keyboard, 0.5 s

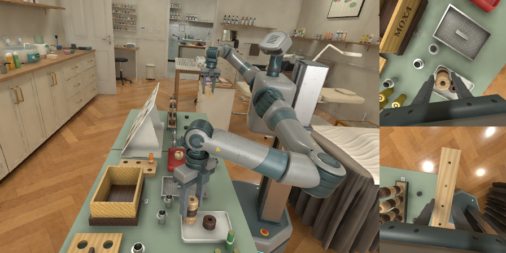R 158 393 1431, 0 100 0, 100 0 7, 50. L 49 518 516, 0 100 0, 73 0 68, 54. Base. Camera 580, 4 42 91, 100 -9 0

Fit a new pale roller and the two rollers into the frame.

R> x10 L> f22 w1
